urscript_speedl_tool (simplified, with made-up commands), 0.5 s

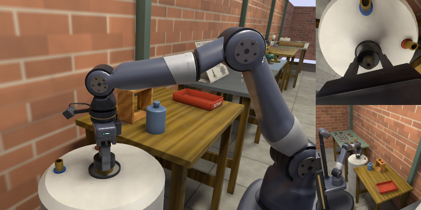R -130 369 568, -1 100 0, -34 0 94, 57. Base. Camera 402, 2 34 94, 100 -5 0

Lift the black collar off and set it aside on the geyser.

speedl(in_tool([0.001, 0.000, -0.002, 0.00, 0.01, -0.64]), a=5)
rq_move(147)
set_base([0.000, 0.000, 0.000])
